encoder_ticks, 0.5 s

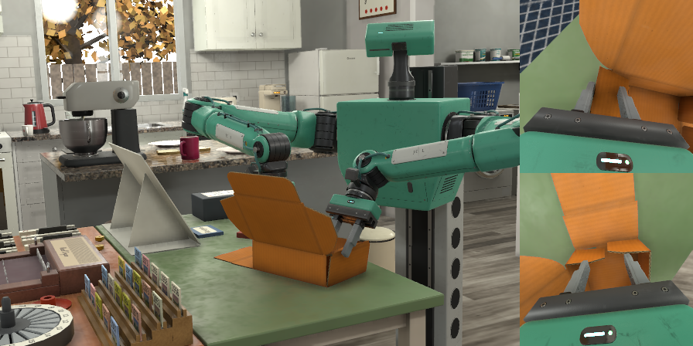R joints 103 31 -104 109 98 -79 -11, 528 -91 77, 1 1 -100, -100 6 -1, 61. L joints 97 39 -105 127 47 -76 97, 566 115 77, 65 -5 -76, -2 -100 6, 41. Torso joints 516. Base. Camera 1717 887 457, -75 -64 -15, -65 76 -4
3216,2404,868,3288,3160,1146,1927,61,3153,2493,855,3490,2577,1180,3151,41,516,0,0,2048

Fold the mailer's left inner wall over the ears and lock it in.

3198,2412,857,3289,3145,1158,1923,61,3131,2539,879,3464,2619,1308,3113,41,518,0,0,2048
